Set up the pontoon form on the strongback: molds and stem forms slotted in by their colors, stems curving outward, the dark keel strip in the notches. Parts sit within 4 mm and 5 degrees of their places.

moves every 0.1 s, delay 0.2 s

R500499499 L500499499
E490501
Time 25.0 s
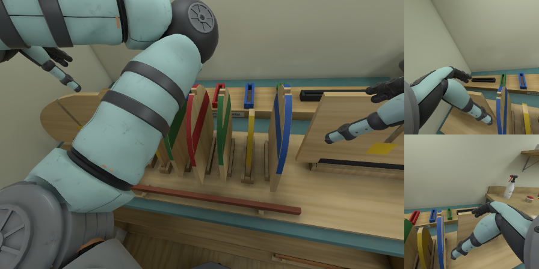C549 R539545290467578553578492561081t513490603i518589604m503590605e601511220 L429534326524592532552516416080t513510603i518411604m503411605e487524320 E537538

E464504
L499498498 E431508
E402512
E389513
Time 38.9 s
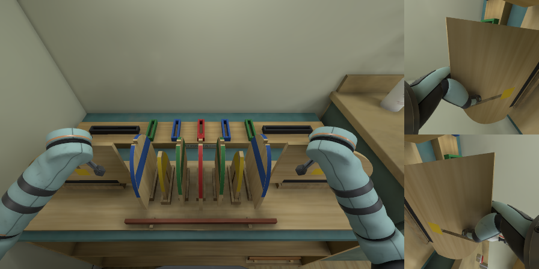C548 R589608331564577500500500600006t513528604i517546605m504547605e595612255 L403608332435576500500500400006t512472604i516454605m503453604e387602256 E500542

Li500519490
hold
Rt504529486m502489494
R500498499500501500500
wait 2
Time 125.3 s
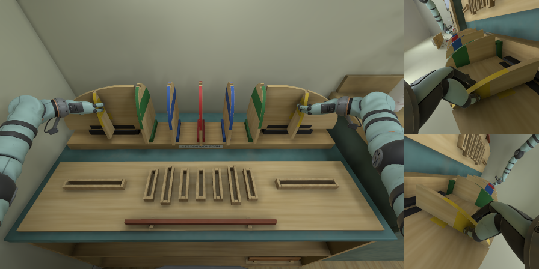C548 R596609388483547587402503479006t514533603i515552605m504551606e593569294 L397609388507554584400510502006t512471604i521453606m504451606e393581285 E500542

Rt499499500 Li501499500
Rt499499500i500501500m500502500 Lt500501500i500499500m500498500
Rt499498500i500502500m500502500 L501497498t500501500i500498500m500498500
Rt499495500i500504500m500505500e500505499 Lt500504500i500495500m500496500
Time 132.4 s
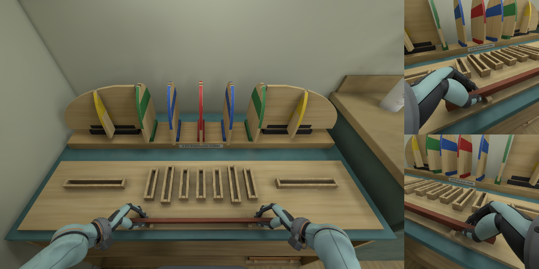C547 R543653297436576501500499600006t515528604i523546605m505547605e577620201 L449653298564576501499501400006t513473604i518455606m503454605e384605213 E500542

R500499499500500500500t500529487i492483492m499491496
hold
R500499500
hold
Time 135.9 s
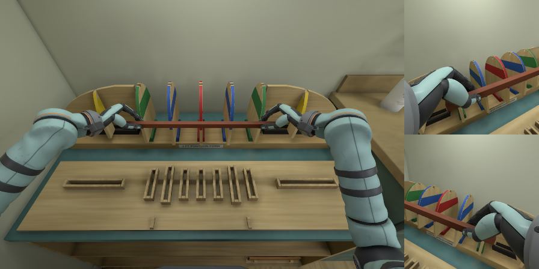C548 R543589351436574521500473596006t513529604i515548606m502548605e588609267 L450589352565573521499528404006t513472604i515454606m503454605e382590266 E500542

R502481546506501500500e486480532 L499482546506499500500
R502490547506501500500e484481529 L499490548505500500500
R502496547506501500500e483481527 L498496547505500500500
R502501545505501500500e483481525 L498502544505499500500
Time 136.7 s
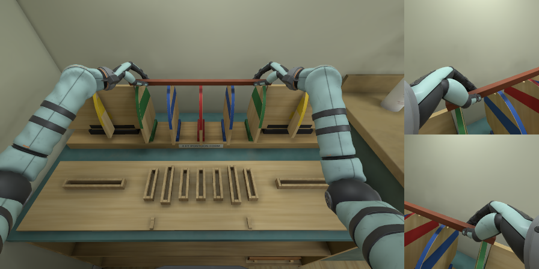C548 R543581390435570530500460592006t513529604i515548606m502548605e576592290 L450581391565570530499541409006t513472604i515453606m503454605e401582290 E500542

hold
hold
R501498499
hold
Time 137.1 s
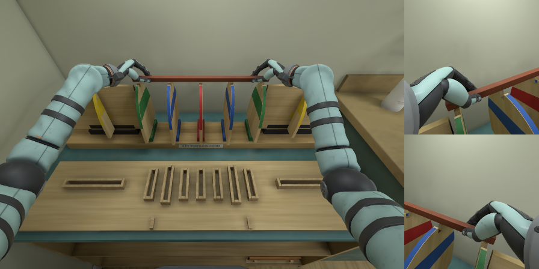C548 R544582394435569532500458591006t513529604i515548606m502548605e575591291 L450581395565569531500542409006t513472604i515454606m503454605e403582291 E500542

L498500499501500501500
R502500498502500500500 L498501498502500501500
R502502496503500500500 L498503496503499500500
R501503496503500499500 L498504495503499500500
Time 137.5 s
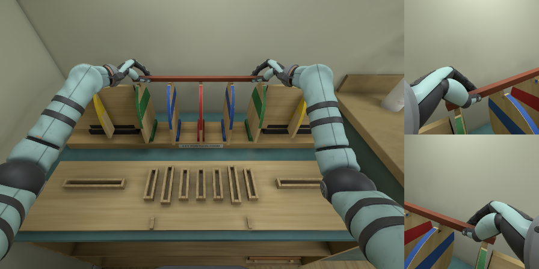C548 R543582394435569532500458591006t513529604i515548606m502548605e575591291 L449582395565569532499543410006t513472604i515453606m503454605e403582291 E500542

R502504497 L498504496
R502504498 L498504498
R502503498 L499503498
R502501497499501500500 L499502497499500500500
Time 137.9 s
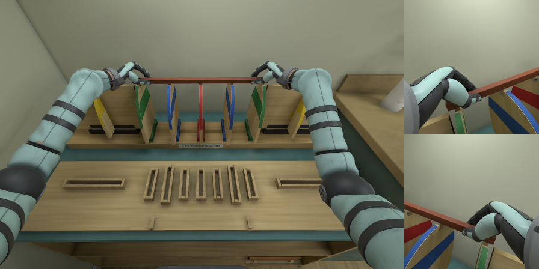C548 R543584394436569534500455589006t513529604i515548606m502548605e575593290 L449583394565568535500545411006t513472604i515453606m503454605e403585290 E500542

R502500497497501500500 L498500497497500500500
R502500498494500500500 L498500499493500500500
R502500501488500500500 L499500501488500501500
R502500502483500500500 L499501502484500501500
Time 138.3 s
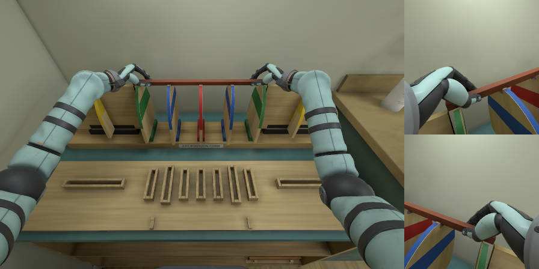C548 R543585393436570532500458591006t513529604i515548606m502548605e575592291 L449584394565569532500542409006t513472604i515453606m503454605e403583290 E500542

R502500502483500500500 L498501502483499500500
R501501502485500500500 L498502502484499500500
R501501501488501499500 L498503502487500501500
R502502500491501499500 L499503500491500501500
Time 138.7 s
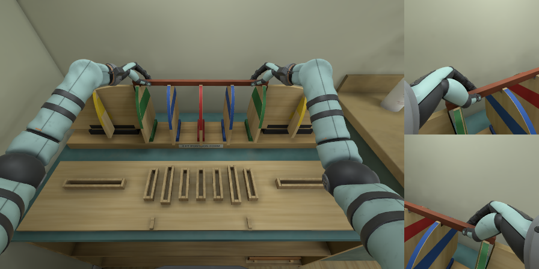C548 R543586394435574515500480598006t513530604i515548606m502548605e575583296 L449585395565574516500521402006t513472604i515453606m503453605e405575296 E500542

R502503500494500500500 L499504500495499500500
R502502499497500500500
R502500499 L498501499499500501500
hold
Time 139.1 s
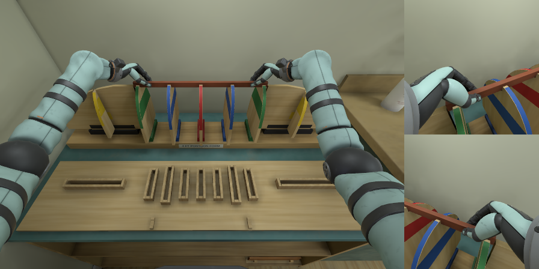C548 R543588394435576506500492600006t513530604i515548606m502548605e574579298 L449587395565576507500509400006t513472604i515453606m503453605e407573298 E500542

hold
Rt503522491i502484494m501492496 Lt503478491i501515494m501507496
Rt501509497i501494498m500497499 L499499499t501491497i500506498m500503498
Rt500499500i499500500m500501500 Lt499500500i501500500m500499500
R501498498t499499500i499501500 Lt499501500i501499500
Rt499499500i499502500m500502500 L499499498t499501500i501498500m500498500
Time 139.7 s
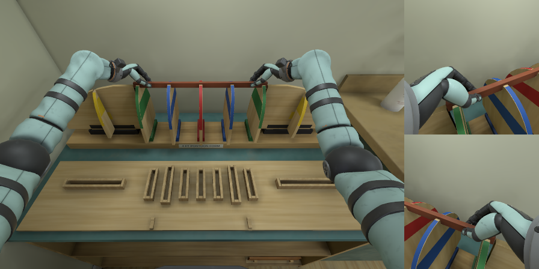C548 R544588394435576506500492600008t514528604i515549606m502548606e574579298 L449587395564576507500509400008t514473604i514453606m503453605e408572298 E500542

Rt499499500m500502500 Lt500501499i500497500m500497500
Rt499496499i499505499m500505499 Lt500503500i499494500m500494500
Rt499490499i501510499m500510499 Lt499510499i501488499m500489500
Rt500486500i502514499m501513500 Lt499514500i502485499m500487500
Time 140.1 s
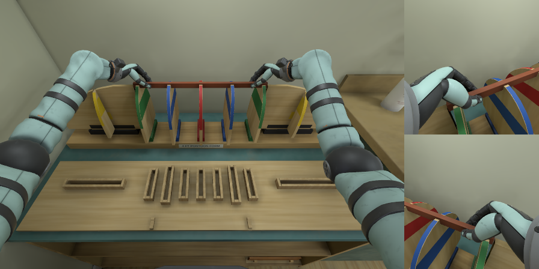C548 R544588394435576506500492600012t513526605i515551606m502551606e574579298 L449587395564576507500509400012t513475604i514450606m503450605e407572298 E500542

R500497498t500483501i502517500m501514501 L500497498t500516500i501485499m500485500
R503490497t500483500i502517500m501516500 L498490497t500517500i502483500m500484500
R505482494501500500500t500489500m500513500 L495482493501500500500t500511500m500487500
R508479483503500500500 L492479482503500500500t500505500
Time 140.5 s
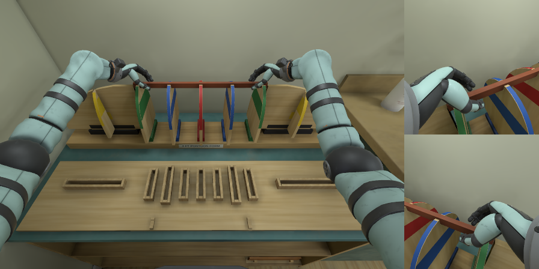C548 R544587394436576506500492600044t513511605i516568606m503566606e575579298 L449587395564576507500509400044t513490604i516434605m503434605e407572298 E500542

R510480470505500500500m500504500 L490481470506500500500m500496500
R509484461507500500500 L491485461507500500500i501499500
R509488456508500500500 L492488456508500499500
R509491455509499501500e516530471 L492490455508501499500
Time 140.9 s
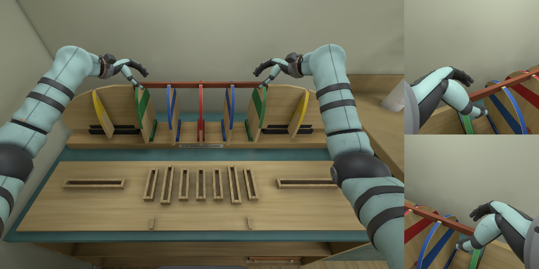C548 R547579386436576511501486599061t513502605i517576605m503576606e582587291 L445579386564576512501515401061t513498604i517424605m503424605e395575289 E500542

R508492456508499501500e513527471 L493492457508501500500e475514466
R508492459507499500500e513522473 L493492459508501500500
R508493463507499500500 L493493463507501499500
R506495471505499500500 L495494471505501499500
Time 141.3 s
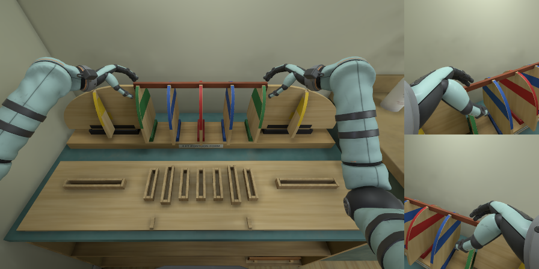C548 R551576368436574521501474596062t513502604i517576605m503577605e589598279 L442576369564574521501527404062t513498604i518424605m503424605e382581274 E500542

R504496480503499501500 L497496480503501500500
R502497489502499501500 L499498490
L500499497500500500500
R501499500500500500500
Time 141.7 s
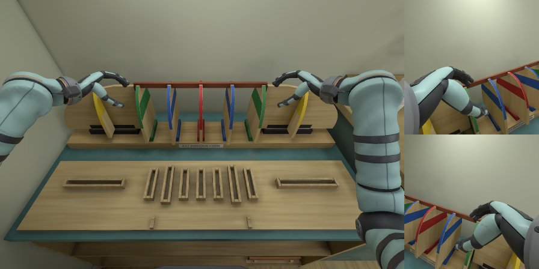C548 R553574357436572526500467594062t513502604i517576605m503577605e592602273 L439574358564572526500534406062t513498604i518424605m503424605e377582267 E500542

hold
L500498498
R500498498
R500498497 L500498497
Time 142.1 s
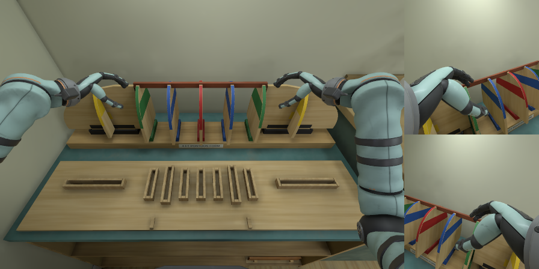C548 R553574357436572526500466594062t513502604i517576605m503577605e592602272 L439574358564572526500534406062t513498604i518424605m503424605e377582266 E500542

R500498497 L500498497
hold
L500498499
hold
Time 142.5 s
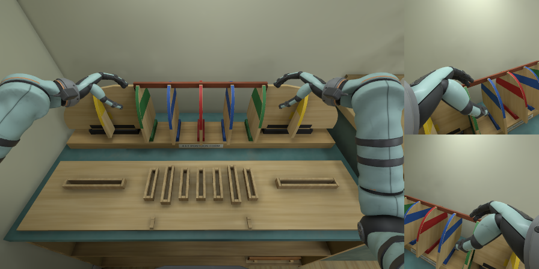C548 R553574356436572526500466594062t513502604i517576605m503577605e593602272 L439574357564572526500534406062t513498604i518424605m503424605e377582266 E500542

hold
hold
hold
hold
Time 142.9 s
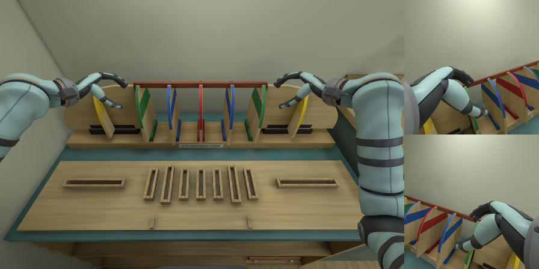C548 R553574356436572526500466594062t513502604i517576605m503577605e593602272 L439574357564572526500534406062t513498604i518424605m503424605e377582266 E500542

hold
hold
hold
hold
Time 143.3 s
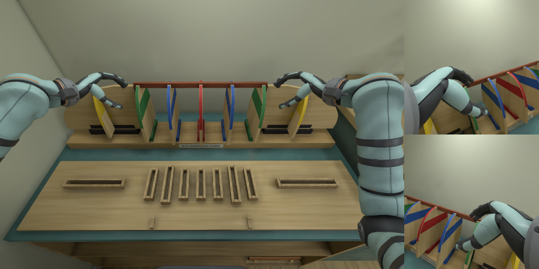C548 R553574356436572526500466594062t513502604i517576605m503577605e593602272 L439574357564572526500534406062t513498604i518424605m503424605e377582266 E500542

done
